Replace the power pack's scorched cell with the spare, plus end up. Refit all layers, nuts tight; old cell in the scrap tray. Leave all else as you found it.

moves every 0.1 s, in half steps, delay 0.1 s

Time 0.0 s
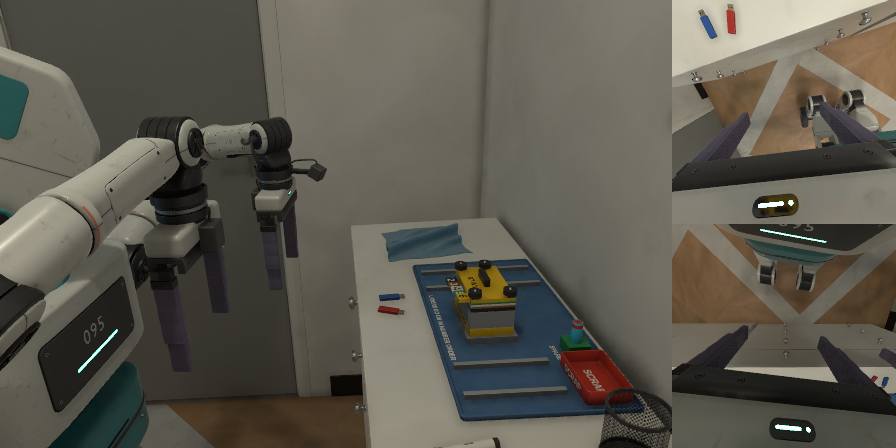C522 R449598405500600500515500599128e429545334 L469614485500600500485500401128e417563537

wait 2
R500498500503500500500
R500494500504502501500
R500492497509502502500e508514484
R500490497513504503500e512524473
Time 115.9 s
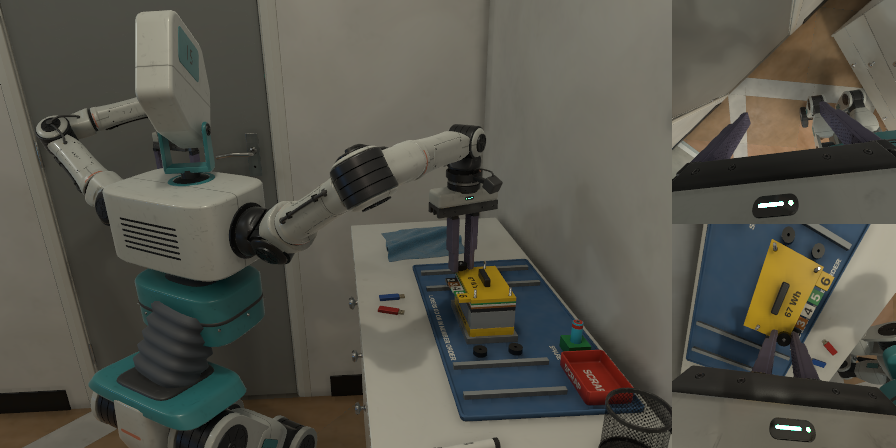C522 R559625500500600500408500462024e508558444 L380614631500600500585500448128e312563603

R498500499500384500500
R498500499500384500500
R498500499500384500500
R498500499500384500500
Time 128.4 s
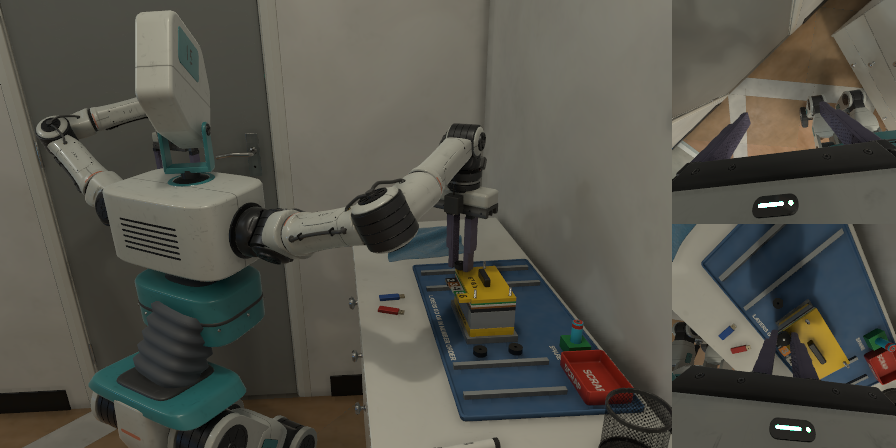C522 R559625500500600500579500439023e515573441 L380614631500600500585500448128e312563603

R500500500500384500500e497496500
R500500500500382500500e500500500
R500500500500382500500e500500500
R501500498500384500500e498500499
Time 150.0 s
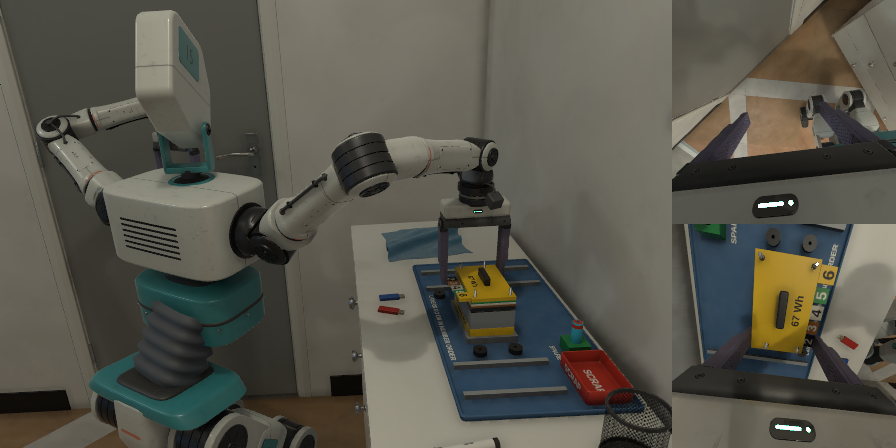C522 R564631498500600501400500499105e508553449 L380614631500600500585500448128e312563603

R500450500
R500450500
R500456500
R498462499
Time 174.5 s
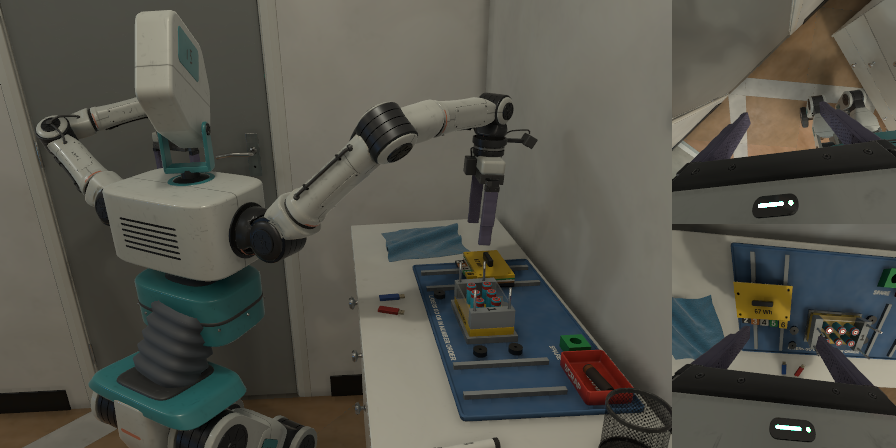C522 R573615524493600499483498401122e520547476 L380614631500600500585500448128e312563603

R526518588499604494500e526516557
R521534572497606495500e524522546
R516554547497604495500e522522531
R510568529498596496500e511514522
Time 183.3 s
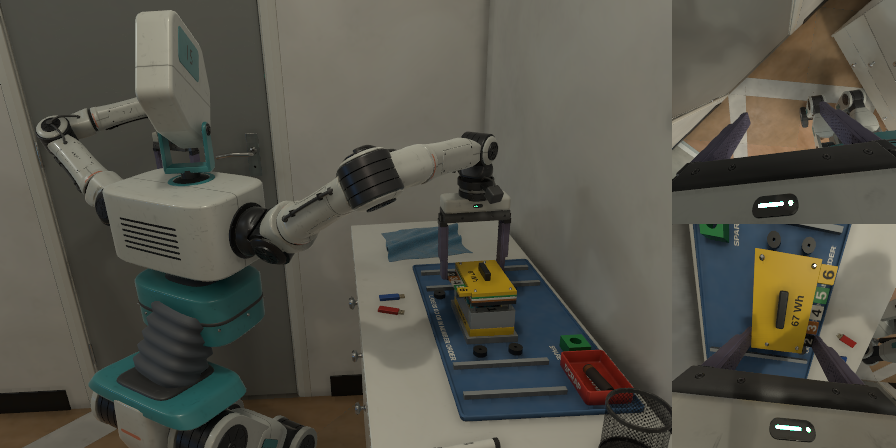C522 R564630498500600500400500499105e510558446 L380614631500600500585500448128e312563603

R498508499
R498508499
R500506500
R500502500
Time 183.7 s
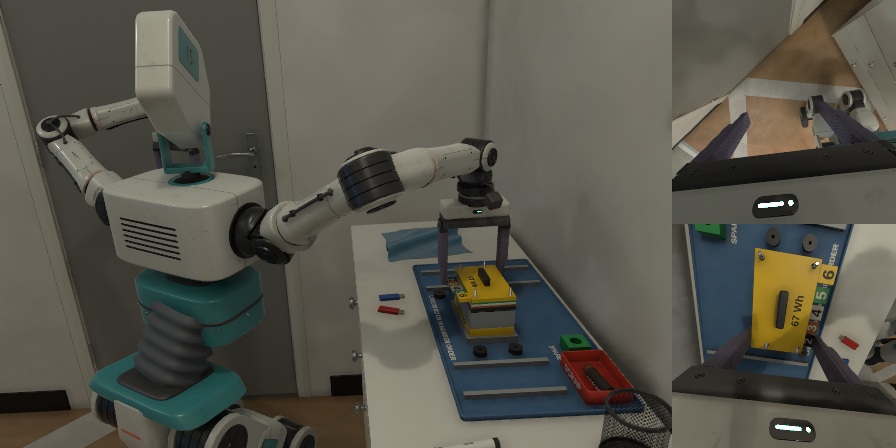C522 R564632498500600500400500499105e510558446 L380614631500600500585500448128e312563603

hold
hold
R500500500500500500517
hold
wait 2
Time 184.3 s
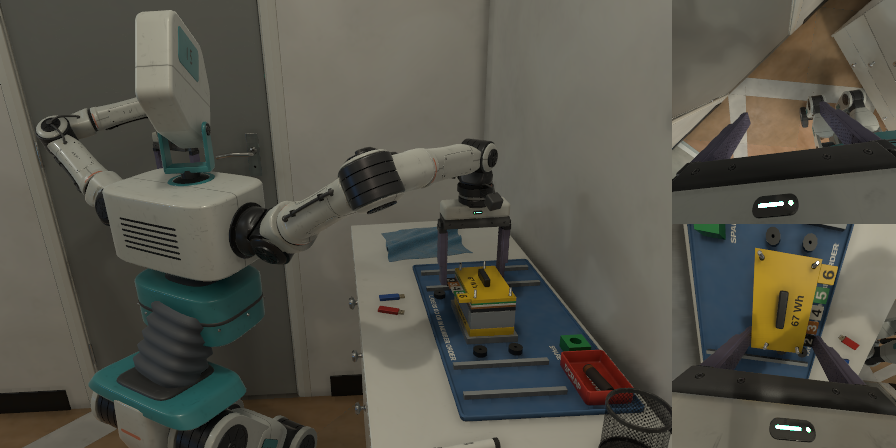C522 R564632498500600500400500499118e511559446 L380614631500600500585500448128e312563603

R498490499
R498470499
R500452500
R500444500
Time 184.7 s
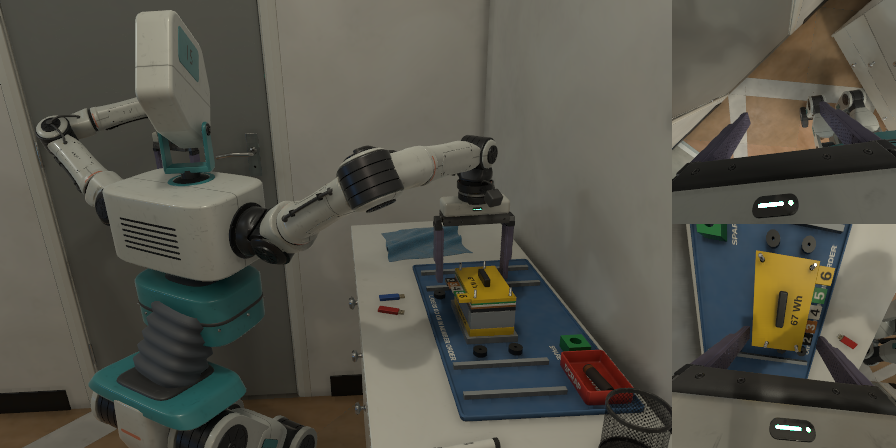C522 R564629498500600500400500499122e510558446 L380614631500600500585500448128e312563603

R496446505500476500500
R490454512500432500500
R478468523500404500460
R468486536500396500460
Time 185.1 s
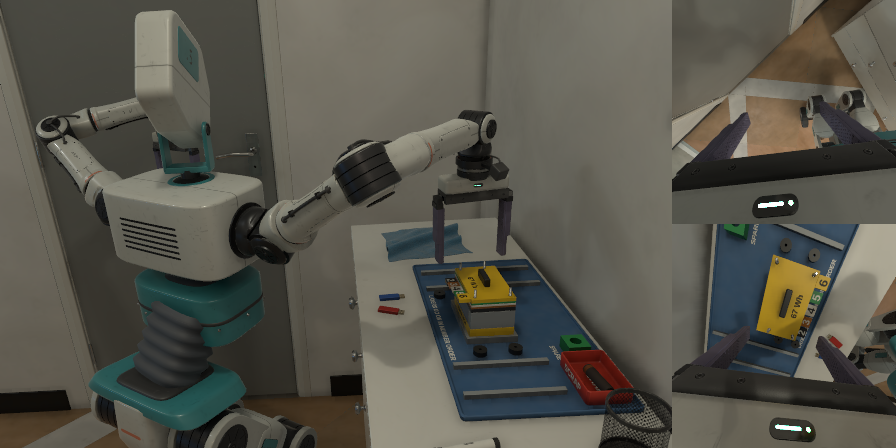C522 R563618499500600500403500475122e510557447 L380614631500600500585500448128e312563603

R459498544500394500460
R458502545500394500460e530536501
R464510540500394500460e526530503
R473524530500394500460e515516504
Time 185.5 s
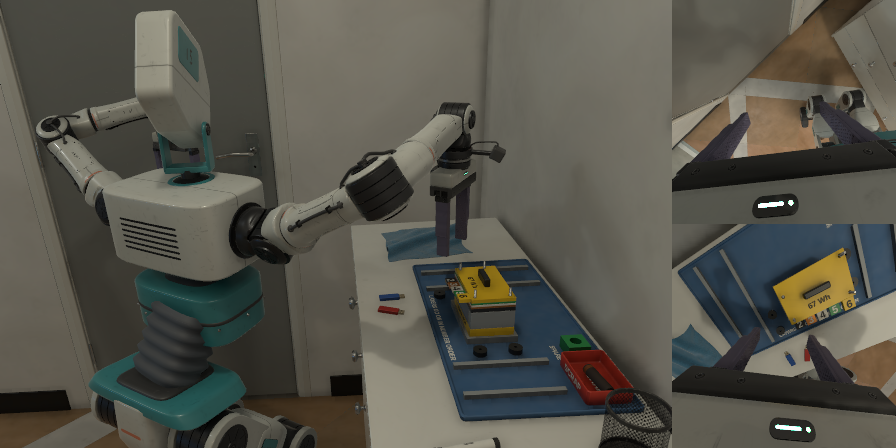C522 R554616508500600500452500412082e515563446 L380614631500600500585500448128e312563603

R483538517500394500460
R492552506502394501478
R499562502500394503500
R502564501500394500500
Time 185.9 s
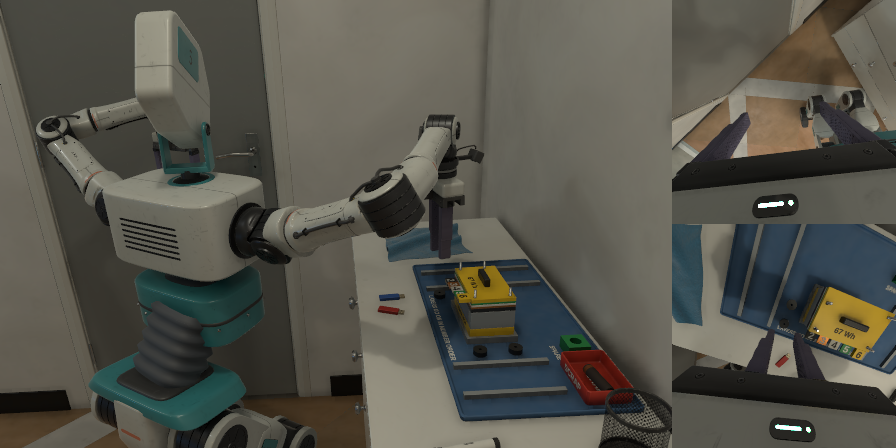C522 R550624513500600500532500405035e519571446 L380614631500600500585500448128e312563603

R500558500500402500500
R500550500500416500500
R500534500500442500500
R500514500500474500500
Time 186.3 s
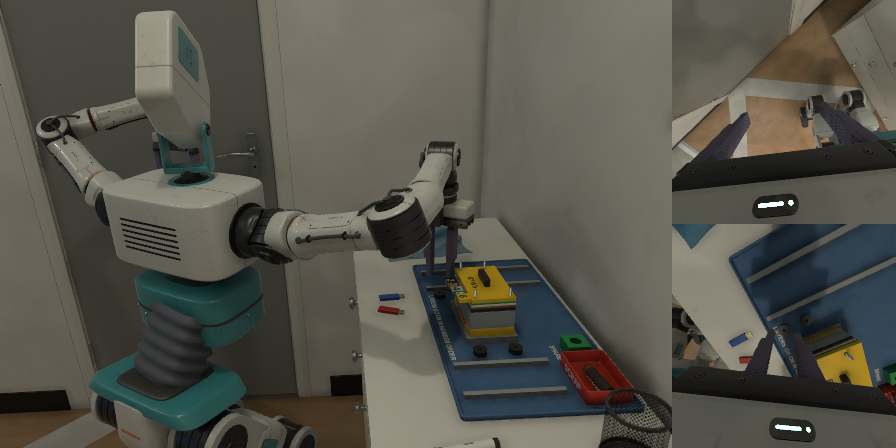C522 R550637513500600500587500452035e521578444 L380614631500600500585500448128e312563603

hold
hold
hold
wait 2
R501500498
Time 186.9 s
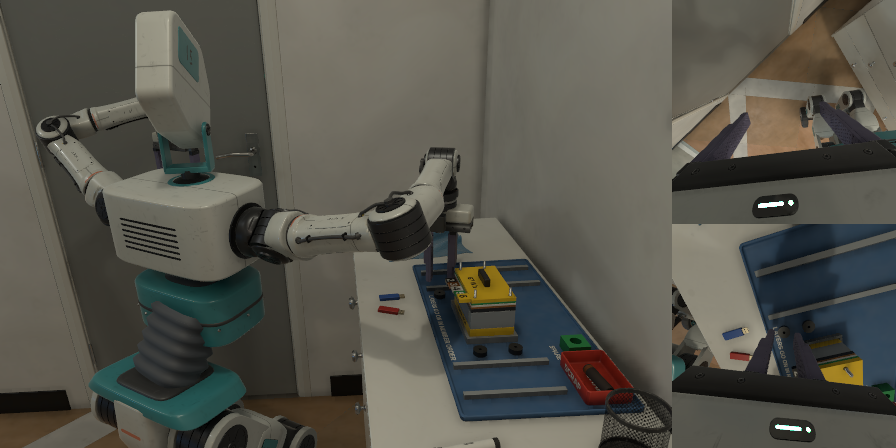C522 R550639513500600500592500462035e521578444 L380614631500600500585500448128e312563603

hold
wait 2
R498510499
R498522499
R498526499
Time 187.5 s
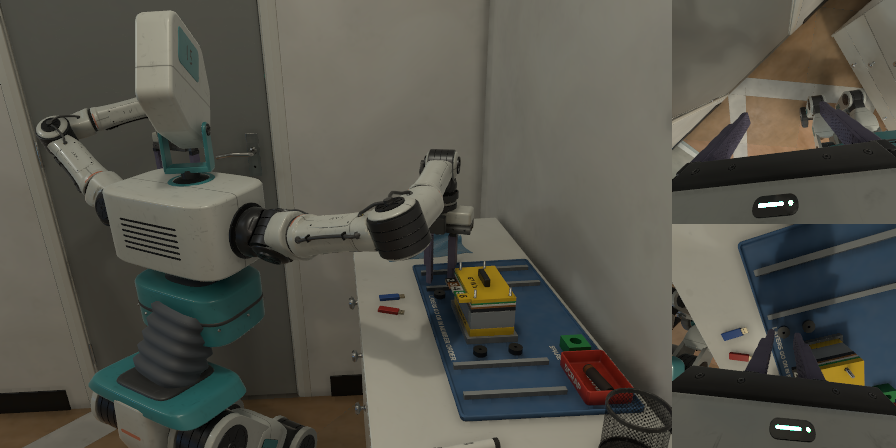C522 R550640512500600500592500462035e521578444 L380614631500600500585500448128e312563603

R500526500
R500524500500504500500
R500520500500508500500
R500518500500508500500
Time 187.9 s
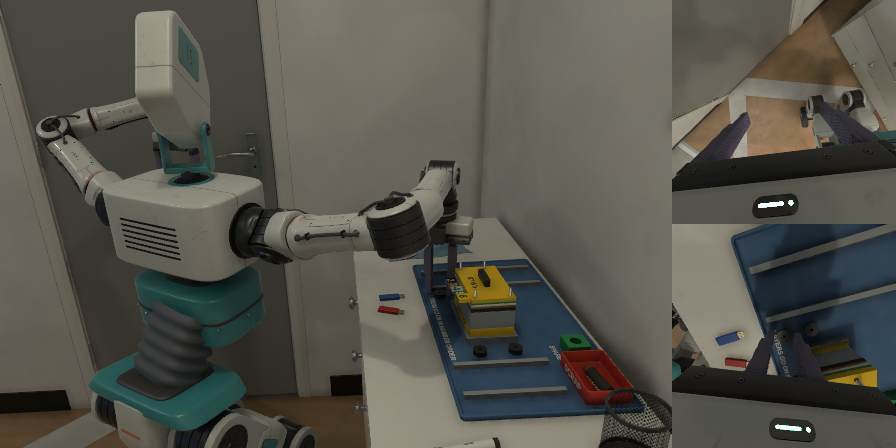C522 R550646512500600500592500460035e520578444 L380614631500600500585500448128e312563603

R500516500500506500483
R500510500500498500500
R500502500501490498500
R500500500501492498500
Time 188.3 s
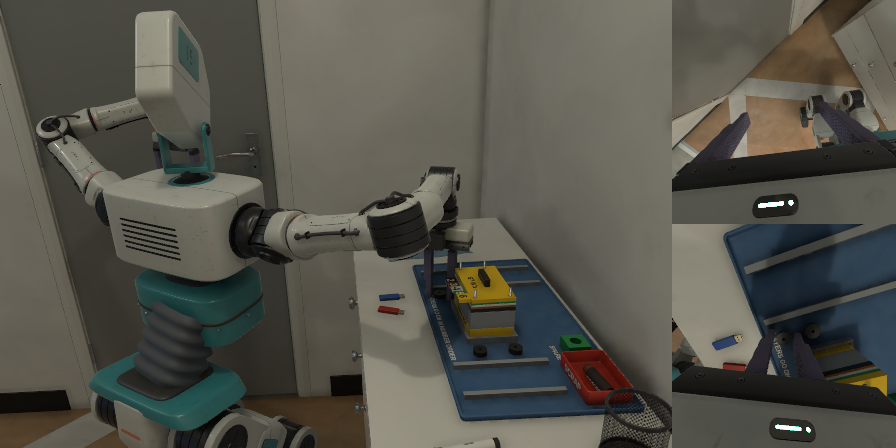C522 R550649512500600500591500459026e520578444 L380614631500600500585500448128e312563603

R500500500500496500500
hold
R500500500500500500494
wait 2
R498488499
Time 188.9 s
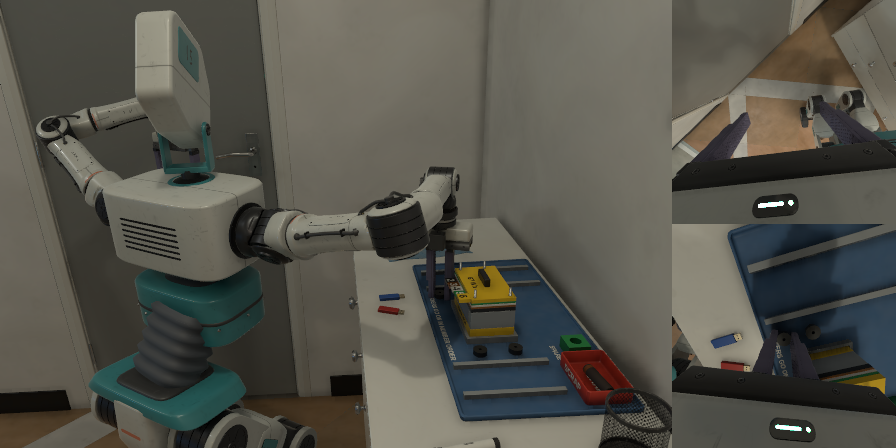C522 R550649512500600500592500462023e520578444 L380614631500600500585500448128e312563603

R498474499500494500500
R500456500500458500500
R502442501499420502500
R502434501499404502500
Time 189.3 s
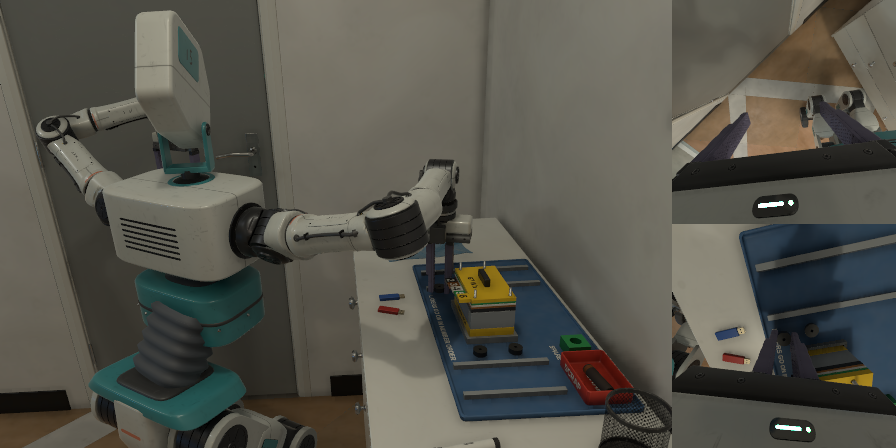C522 R550643512500600500597500475023e520578443 L380614631500600500585500448128e312563603

R500432500500398500500e512510510
R500432497500394500500e498476509
R500434497500394500500e482440509
R504440495500394500500e474432507
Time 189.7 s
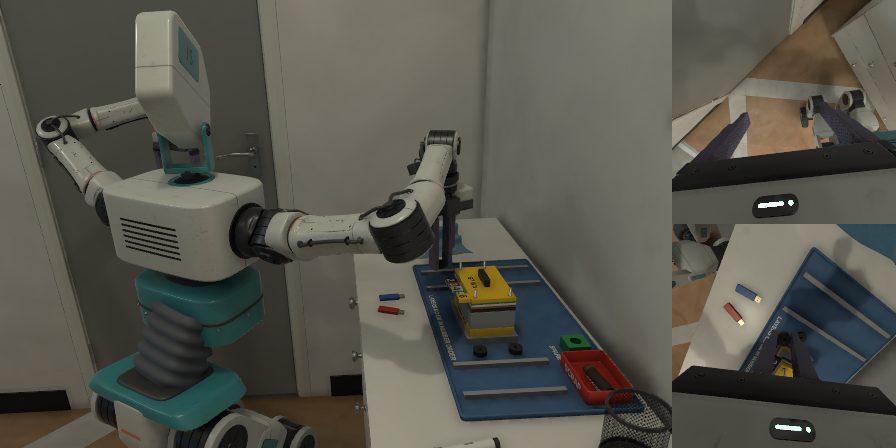C522 R550628512500600500587500550023e521578445 L380614631500600500585500448128e312563603

R510448488500394500500e475446505
R517464473500394500500e487484497
R523478462500394500500e502522488
R528492456500396500500e507538485
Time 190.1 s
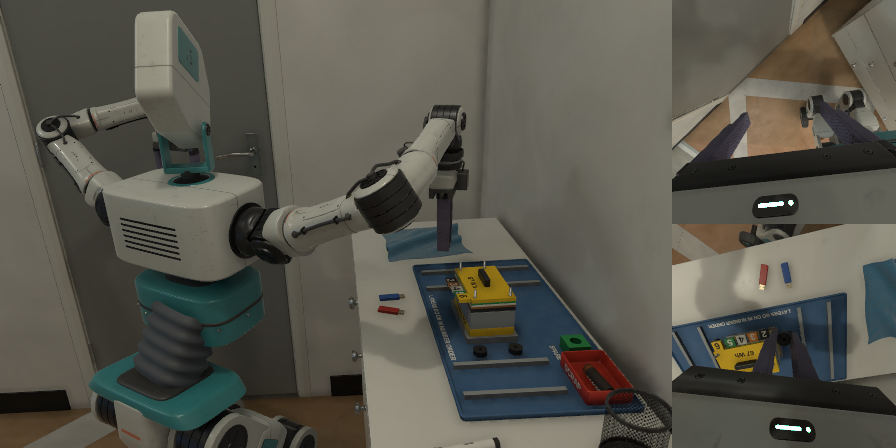C522 R552616509500600500523500597023e517567445 L380615631500600500585500448128e312563603

R530506454498400499500e505530488
R521518468498414499500e492506488
R510524485498436499500e491498492
R502516494498464499500
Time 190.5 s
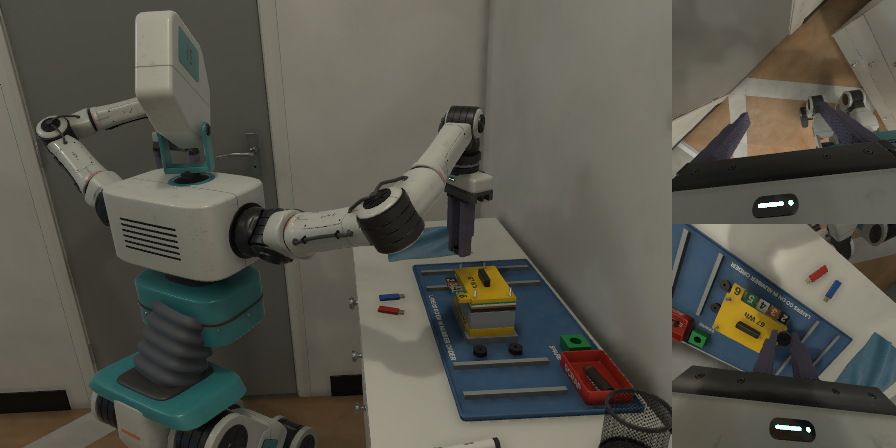C522 R558617500500600501452499588023e517573442 L380614631500600500585500448128e312563603

hold
R500500500
hold
hold
R500504500500498500500
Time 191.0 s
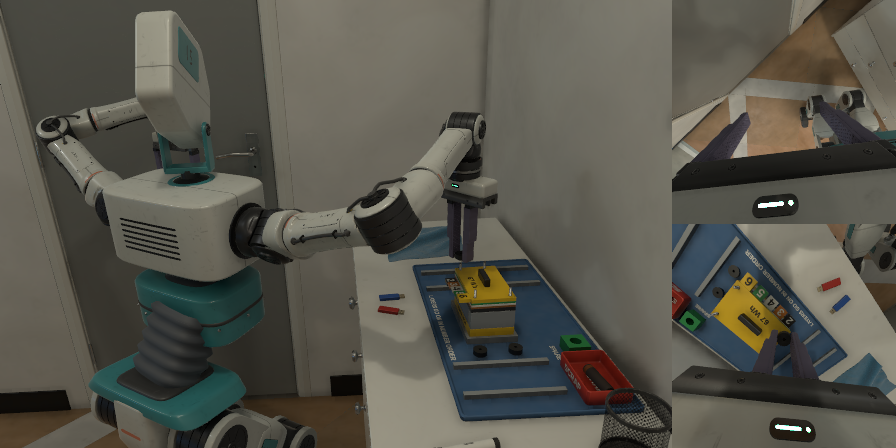C522 R559619500500600500438500579023e516573441 L380614631500600500585500448128e312563603

R500506500
R500510500
R500514500
R500514500
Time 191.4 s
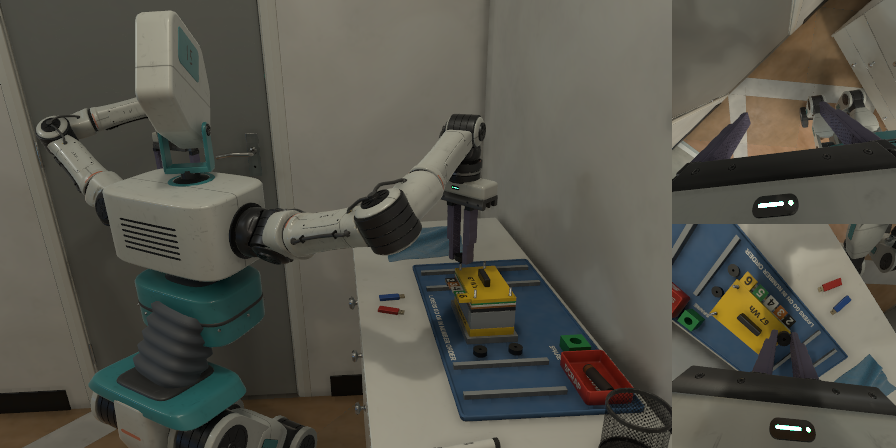C522 R559621500500600500438500578023e516574441 L380614631500600500585500448128e312563603

R500514500
R500512500
R500512500
hold
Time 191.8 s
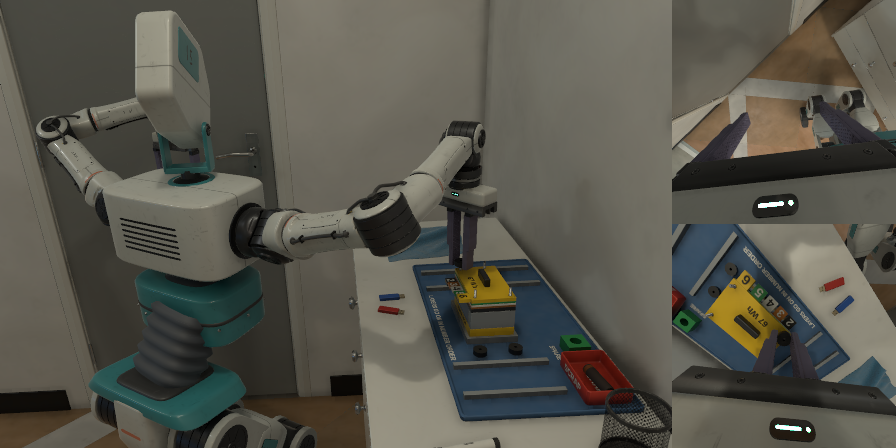C522 R559624500500600500438500578023e516574441 L380614631500600500585500448128e312563603

hold
R500502500500550500500
R500502500500600500500
R500502500500614500500
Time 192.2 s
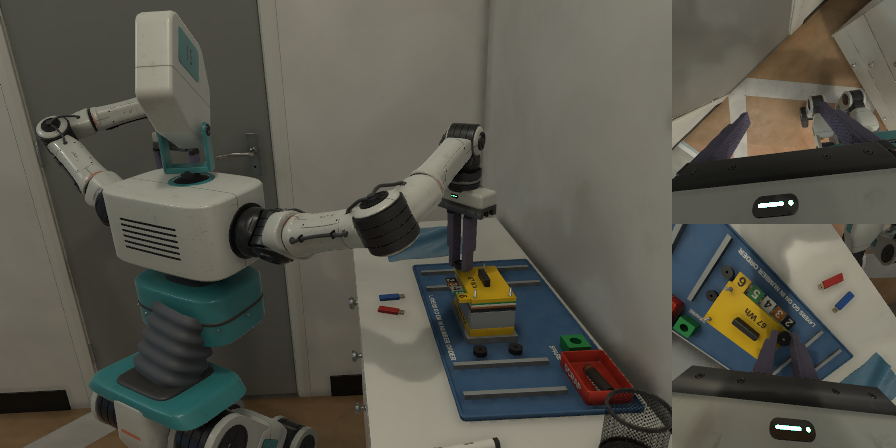C522 R559625500500600500451500587023e515573440 L380614631500600500585500448128e312563603

R500502500500616500500
R500502500500616500500
R500502500500616500500
R500502500500616500500e480456512
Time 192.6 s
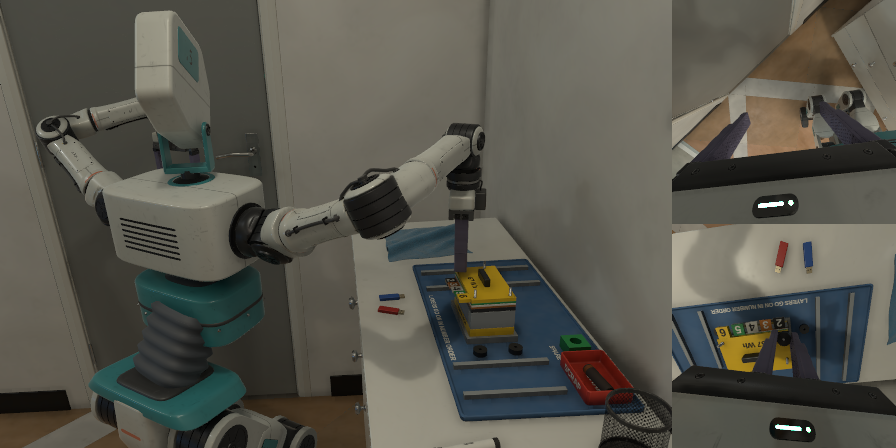C522 R559625500500600500536500593023e512566441 L380614631500600500585500448128e312563603

R500502500500616500500
R500502500500618500500
R500502500500618500500
R500502500500616500500e477454525
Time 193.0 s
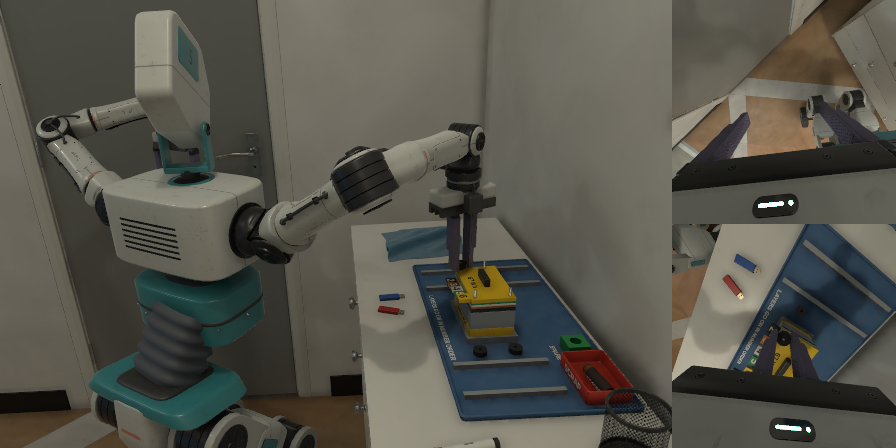C522 R559625500500600500596500529023e507557445 L380614631500600500585500448128e312563603

R500502500500616500500e486470517
R500502500500616500500e497494503
R500502500500616500500e499498502
R500502500500616500500e499498502
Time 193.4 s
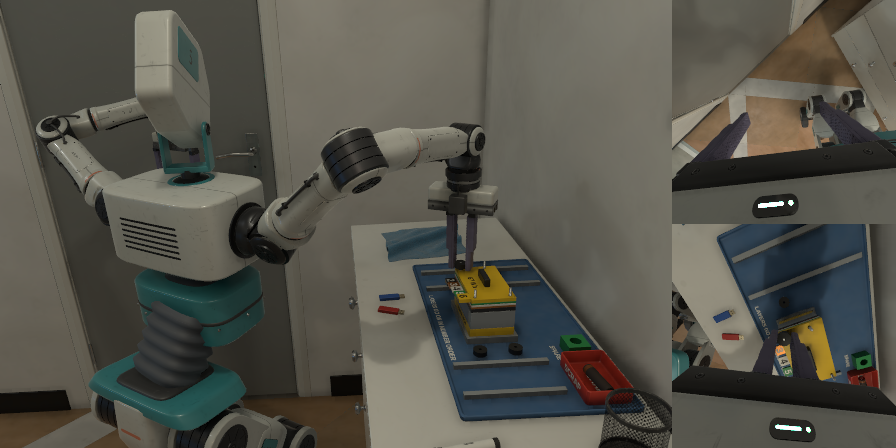C522 R559625500500600500583500444023e505551448 L380614631500600500585500448128e312563603

R500502500500618500500e498500499
R500502500500618500500e500502497
R500502500500616500500e501504496
R500502500500616500500e498498499
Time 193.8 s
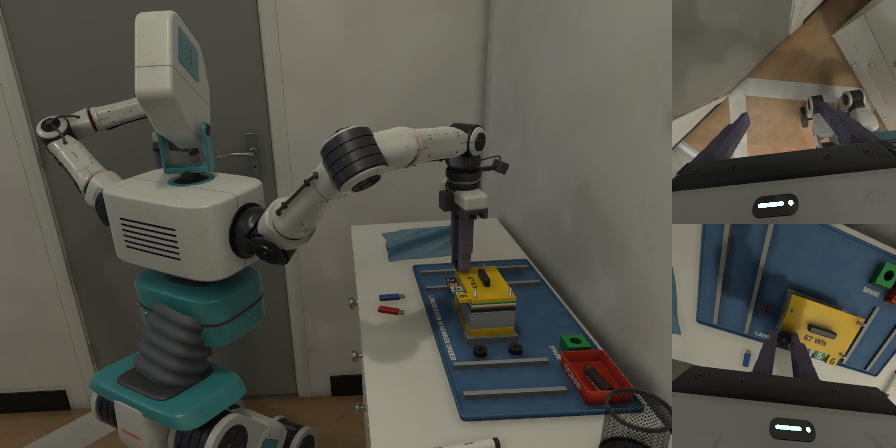C522 R559625500500600500507500400023e504550448 L380614631500600500585500448128e312563603

R500502500500616500500e497498500
R500502500500616500500e500504497
R500502500500616500500e502508494
R500502500500616500500e501502498
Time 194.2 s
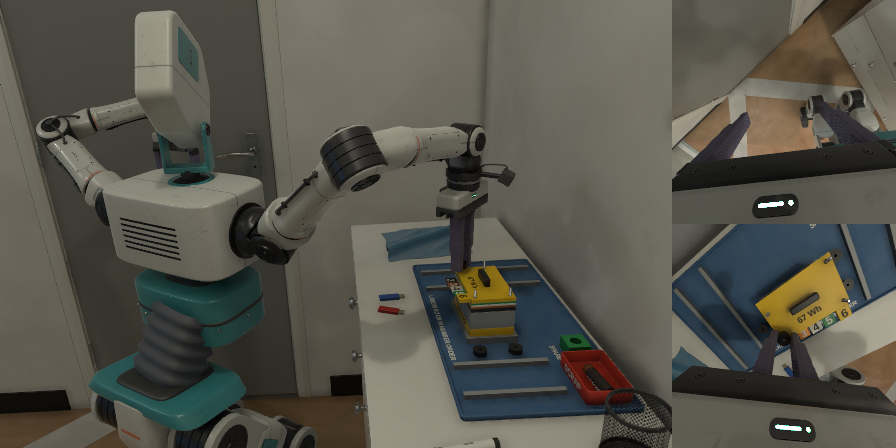C522 R559625500500600500427500432023e504550448 L380615631500600500585500448128e312563603

R500502500500612500511e499498502
R500502500500592500500e503506497
R500502500500568500500e501502498
R500502500500536500500
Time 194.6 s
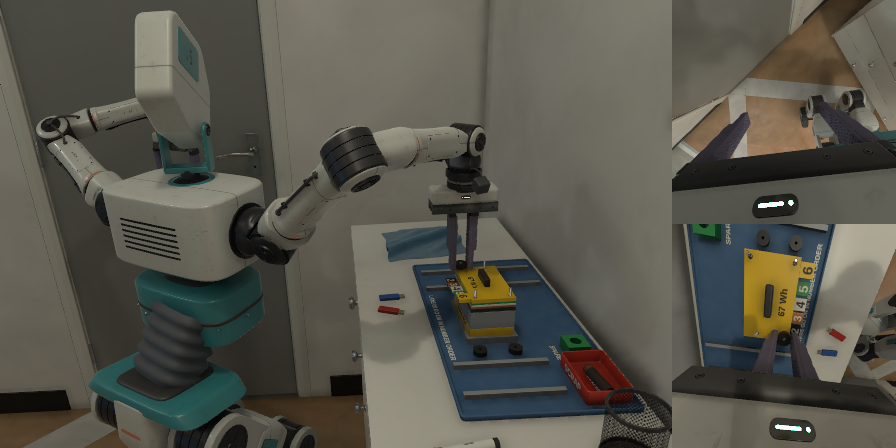C522 R559625500500600500400500507023e504551448 L380615631500600500585500448128e312563603

hold
R500500500500502500500
hold
hold
